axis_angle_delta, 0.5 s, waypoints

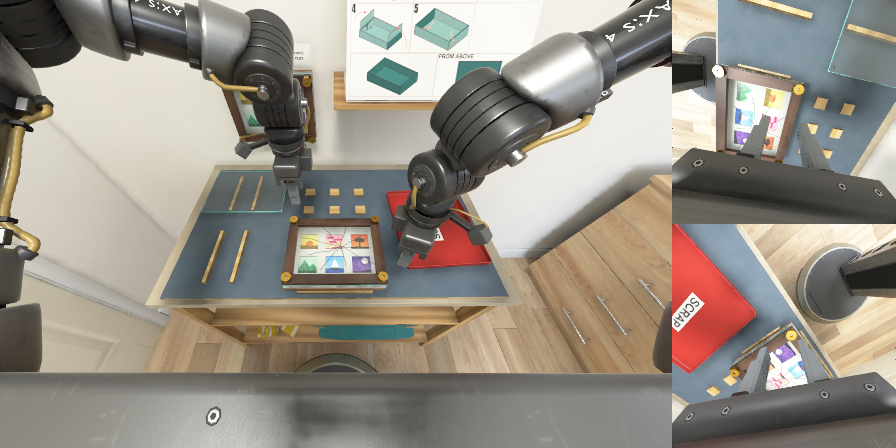R 363 -146 190, 0 0 -100, -93 38 0, 40. L 515 96 212, 0 0 -100, 100 0 0, 40. Base. Head 0 53. Camera 125 0 597, 61 0 -79, 0 -100 0

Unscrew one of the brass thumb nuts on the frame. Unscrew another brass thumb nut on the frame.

right position: 0.0 0.8 -1.2
left position: -4.0 0.9 -1.8; rotation: 0.00 0.00 -1.00 65.1
